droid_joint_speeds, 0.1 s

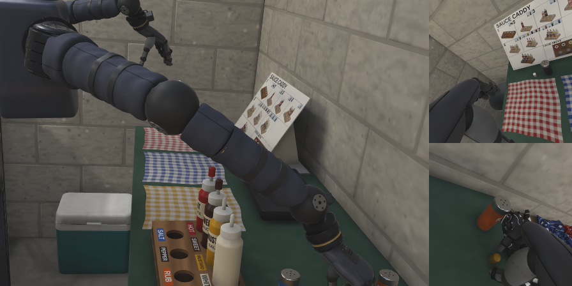R joints 80 58 -122 50 -103 28 -121, 588 -643 26, 0 0 -100, 72 -69 0, 15, tips 15 26 124, 16 68 126, 6 43 74, -10 40 67, -21 39 60. L joints 57 88 -42 132 67 -85 63, 431 375 302, 0 0 -100, -94 -34 0, 96, tips 15 12 123, 21 -106 124, 4 -106 125, -13 -107 122, -28 -104 102. Torso joints 790. Base. Camera 33 -1267 605, 35 88 -33, 94 -34 9

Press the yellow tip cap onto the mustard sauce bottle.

[-0.10, -0.07, 0.02, -0.12, 0.08, -0.05, -0.06, 0.84, 0.000, 0.000, 0.000, 0.000, 0.000, 0.000, 0.000, 0.000, 0.000, 0.000, 0.000, 0.000, 0.000, 0.000, 0.000, 0.00, 0.00, 0.00, 0.00, 0.00, 0.00, 0.00, 0.00, 0.000, 0.000, 0.000, 0.000, 0.000, 0.000, 0.000, 0.000, 0.000, 0.000, 0.000, 0.000, 0.000, 0.000, 0.000, 0.000, 0.000, 0.000, 0.00]
